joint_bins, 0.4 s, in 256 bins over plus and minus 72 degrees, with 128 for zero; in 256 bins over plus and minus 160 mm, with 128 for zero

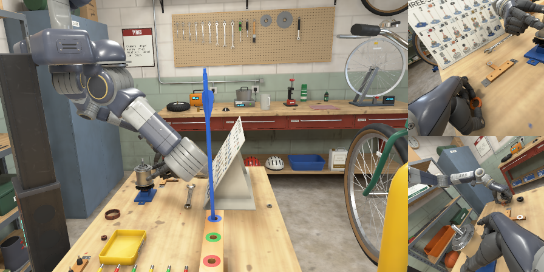R joints 59 49 -118 78 136 -65 -36, 273 -28 962, -80 52 -29, 54 84 0, 68, tips 15 -11 124, 15 102 125, 6 44 74, -10 40 66, -21 40 59. L joints 57 58 -109 69 110 -49 -55, 444 171 860, -26 -17 -95, -53 85 0, 13, tips 17 -26 107, 17 -66 108, 7 -44 68, -10 -40 60, -21 -40 55. Torso joints 713. Base. Camera -221 -1005 1393, 60 76 -26, 78 -63 -3

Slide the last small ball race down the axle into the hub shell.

128 128 128 128 128 128 128 182 128 128 128 128 128 128 128 128 128 128 128 128 128 128 128 129 132 127 134 128 128 133 0 128 128 128 128 128 128 128 128 126 128 128 127 127 128 126 127 128 128 128
